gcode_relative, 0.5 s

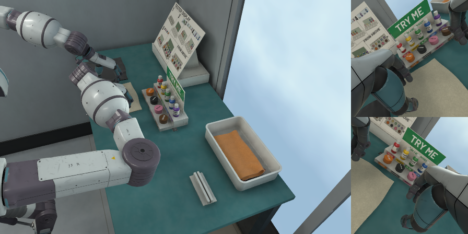R 556 257 124, 0 0 -100, 100 8 0, 43, tips 21 26 153, 30 89 154, 6 89 155. L 555 456 127, 0 0 -100, -100 8 0, 43, tips 22 -26 153, 30 -90 155, 6 -90 154. Base. Camera 457 -675 968, 28 65 -70, 93 -36 4

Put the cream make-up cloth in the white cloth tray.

T1 G91 G1 X-5.8 Y82.5 Z-31.0 A0.0 B0.0 C0.0 S42.9
T2 G91 G1 X-5.4 Y81.3 Z-30.0 A0.1 B0.1 C-0.1 S43.5
